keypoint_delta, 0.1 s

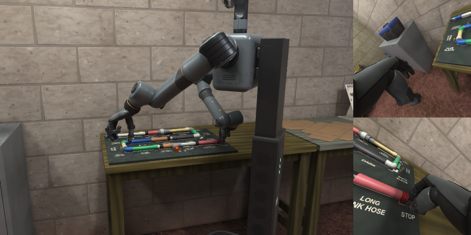R 260 512 1616, -7 97 22, -4 -23 97, 6, tips 18 36 124, 24 58 124, 6 58 124, -13 40 67. L -222 358 1166, 0 100 -1, 94 0 -34, 56, tips 16 -11 123, 27 -83 124, 6 -83 124, -13 -40 67. Base. Camera 543, 0 23 97, 100 0 0

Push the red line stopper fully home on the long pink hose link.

R503501502499501495499499504t498498500i500500500m500499500r500500499 L500500500504500499496500502t500500500i500500500m500500500r500500500 B500500500
